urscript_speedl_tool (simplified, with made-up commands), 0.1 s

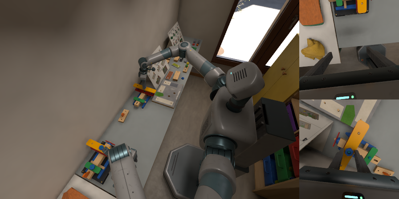R -52 912 943, 0 100 1, -11 1 -99, 41. L -104 755 167, 0 100 0, 36 0 93, 128. Base. Camera 1052, 0 76 65, 100 0 0

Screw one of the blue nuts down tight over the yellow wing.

right: speedl(in_tool([0.005, -0.002, -0.002, 0.01, -0.01, -2.11]), a=5)
right: rq_move(174)
left: speedl(in_tool([0.000, 0.000, 0.000, 0.00, 0.00, 0.00]), a=5)
left: rq_move(0)
set_base([0.000, 0.000, 0.00])
